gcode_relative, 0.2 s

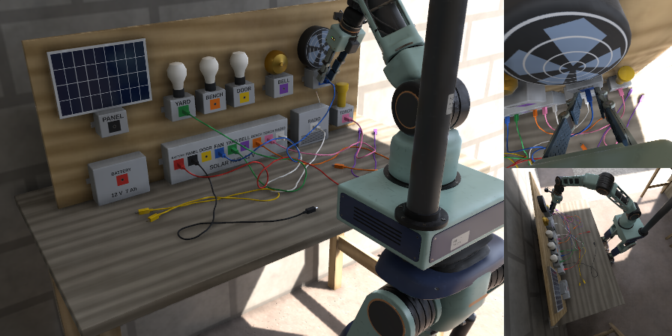R 655 -302 237, 49 0 -87, -2 -100 -1, 32. Base. Camera -566 803 684, 75 -50 -43, -56 -83 -3

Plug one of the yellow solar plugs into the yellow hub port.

G91 G1 X-13.9 Y5.7 Z14.9 A0.0 B0.0 C0.8 S31.9
